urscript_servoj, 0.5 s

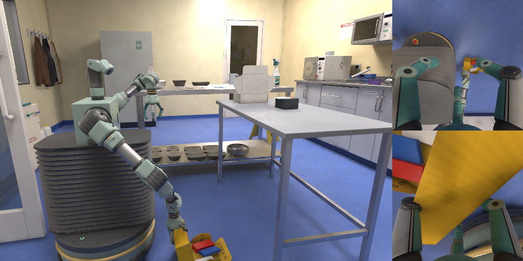R joints 48 21 -115 66 -137 48 55, 391 -164 149, 3 0 -100, -100 -6 -3, 44, tips 0 -37 146, 21 16 146, -21 15 146. L joints 128 53 -96 137 -93 110 77, 300 220 774, 0 0 -100, 87 50 0, 79, tips 0 48 146, 41 -24 146, -41 -23 147. Torso joints 20. Base. Camera 313 -1306 1071, 17 95 -25, 98 -17 -1
servoj([0.8452, 0.3601, -2.0137, 1.1507, -2.3868, 0.8422, 0.9550]) # right
rq_move(177) # right
set_thumb([0.000, -0.037, 0.146]) # right
set_index([0.021, 0.016, 0.146]) # right
set_middle([-0.021, 0.015, 0.146]) # right
servoj([2.2367, 0.9261, -1.6811, 2.3825, -1.6194, 1.9247, 1.3368]) # left
rq_move(113) # left
set_thumb([0.000, 0.048, 0.146]) # left
set_index([0.041, -0.024, 0.146]) # left
set_middle([-0.041, -0.023, 0.147]) # left
set_torso([0.020])
set_base([0.000, 0.000, 0.0000])

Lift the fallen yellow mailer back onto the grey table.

servoj([0.8745, 0.4328, -2.0534, 1.2516, -2.5555, 0.7593, 0.9269]) # right
rq_move(202) # right
set_thumb([0.000, -0.034, 0.146]) # right
set_index([0.022, 0.013, 0.146]) # right
set_middle([-0.021, 0.012, 0.146]) # right
rq_move(112) # left
set_thumb([0.000, 0.047, 0.147]) # left
set_index([0.042, -0.024, 0.147]) # left
set_middle([-0.041, -0.024, 0.147]) # left
